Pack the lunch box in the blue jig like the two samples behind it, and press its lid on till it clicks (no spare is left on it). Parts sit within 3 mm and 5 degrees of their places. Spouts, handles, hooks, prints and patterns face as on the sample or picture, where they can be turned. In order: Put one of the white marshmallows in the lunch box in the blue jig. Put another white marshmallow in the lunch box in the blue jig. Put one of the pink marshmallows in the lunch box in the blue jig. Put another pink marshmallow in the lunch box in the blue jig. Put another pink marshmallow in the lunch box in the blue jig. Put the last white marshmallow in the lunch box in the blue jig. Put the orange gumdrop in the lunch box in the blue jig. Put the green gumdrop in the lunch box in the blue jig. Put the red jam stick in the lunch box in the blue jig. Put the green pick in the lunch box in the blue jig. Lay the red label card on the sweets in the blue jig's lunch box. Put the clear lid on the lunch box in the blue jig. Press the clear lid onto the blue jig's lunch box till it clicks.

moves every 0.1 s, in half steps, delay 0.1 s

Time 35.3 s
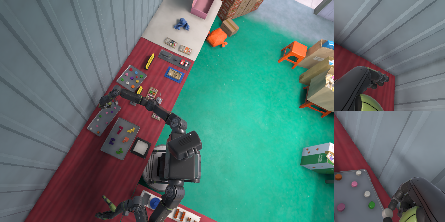C569 R435911398500597476403495478005t518532606i518560607m506544568r490541561l479540555e529877396 L455833217409518538528458586096t515512623i521394624m504394625r487393622l472396602e528871176

R568458608479532499500
R574472609480536499500e570490549
R578482606482540500500e576494545
R580490605486542502500e578500535
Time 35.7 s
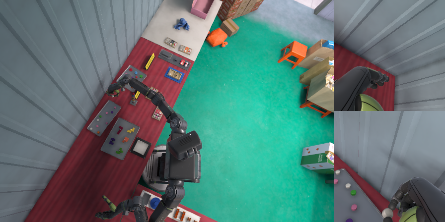C569 R451901423492592461400495507005t518532606i518560607m506544568r490541561l479540555e541873407 L455833217409518538528458586096t515512623i521394624m504394625r487393622l472396602e528871176

R581494603488544503500
R583496604490546502500
R585498605492546503500
R585498601495548502500
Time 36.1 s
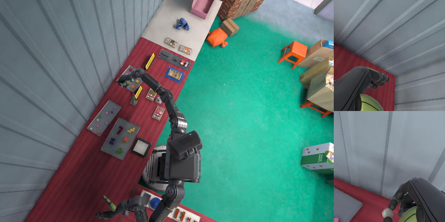C569 R468900446477588458409495540005t518532606i518560607m506544568r490541561l479540555e559873414 L455833217409518538528458586096t515512623i521394624m504394625r487393622l472396602e528871176

R587500600497548501500
R590500594500548500500
R594502585501548498500
R601512571504548497500
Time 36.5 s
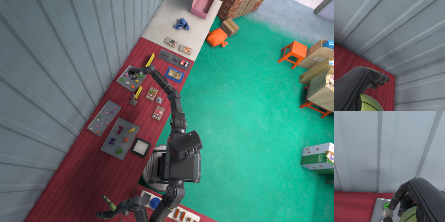C569 R486900468462586468429495570005t518532606i518560607m506544568r490541561l479540555e574873415 L455833217409518538528458586096t515512623i521394624m504394625r487393622l472396602e528871176

R613524561505548494500
R619534553504546491500
R621536549505546489500
R619538544504544487500
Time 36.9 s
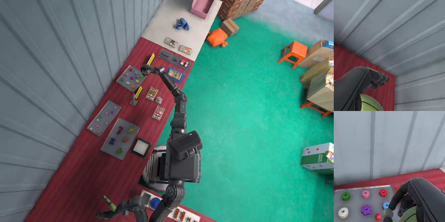C569 R507904481457589483454495588005t518532606i518560607m506544568r490541561l479540555e588878411 L455833217409518538528458586096t515512623i521394624m504394625r487393622l472396602e528871176

R617540543503542484500
R619542544505540480500
R619544544503538479500
R619544544501534479500
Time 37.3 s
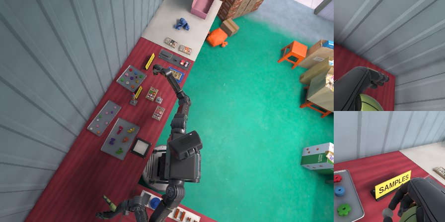C569 R536914493465594500486494599005t518532606i518560607m506544568r490541561l479540555e597881406 L455833217409518538528458586096t515512623i521394624m504394625r487393622l472396602e528871176

R619544544501528476500
R616542545501520476500
R613542546501514476500
R602540542500508478500
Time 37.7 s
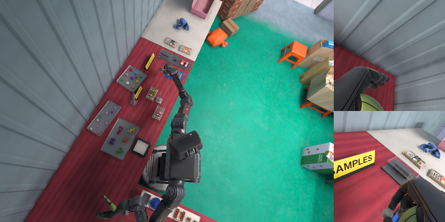C569 R562923504481598506504495600005t518532606i518560607m506544568r490541561l479540555e601880406 L456833217409518538529458586096t515512623i521394624m504394625r487393622l472396602e528871176

R586534537500504482500
R560528527
R537522520500500496500
R517512510
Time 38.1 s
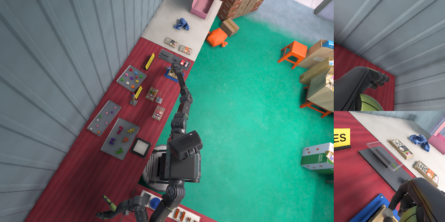C569 R579930512491599505506495600005t518532606i518560607m506544568r490541561l479540555e599875410 L456833217409518538529458586096t515512623i521394624m504394625r487393622l472396602e528871176

Rt499502499
hold
hold
hold
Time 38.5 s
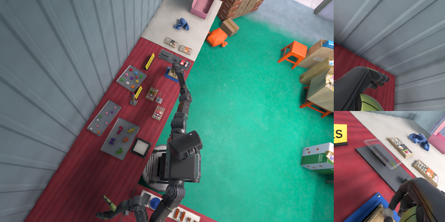C569 R581931513492600506506495600004t517533606i518560607m506544568r490541561l479540555e597874411 L456833217409518538528458586096t515512623i521394624m504394625r487393622l472396602e528871176

hold
R497498496
hold
hold
hold
